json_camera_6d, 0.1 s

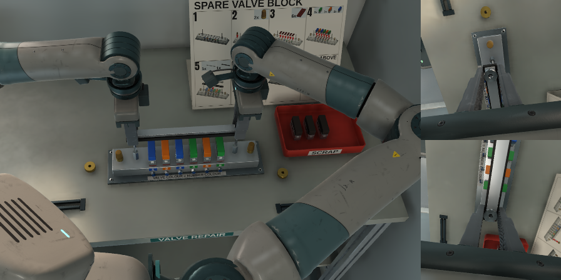R 68 -27 1111, -6 56 83, -11 -83 55, 26. L -180 -13 1085, -6 56 83, -11 -83 55, 26. Base. Camera 1854, 5 -56 -83
{"right": {"position": [0.068, -0.027, 1.111], "rotation": [-0.992, 0.059, -0.110, -0.110, -0.825, 0.554], "gripper": 0.026}, "left": {"position": [-0.180, -0.013, 1.085], "rotation": [-0.993, 0.058, -0.105, -0.106, -0.829, 0.548], "gripper": 0.026}, "base": [0.000, 0.000, 0.000]}

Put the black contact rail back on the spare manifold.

{"right": {"position": [0.068, -0.026, 1.121], "rotation": [-0.993, 0.060, -0.105, -0.108, -0.831, 0.546], "gripper": 0.016}, "left": {"position": [-0.181, -0.012, 1.094], "rotation": [-0.993, 0.061, -0.103, -0.107, -0.832, 0.544], "gripper": 0.016}, "base": [0.000, 0.000, 0.000]}
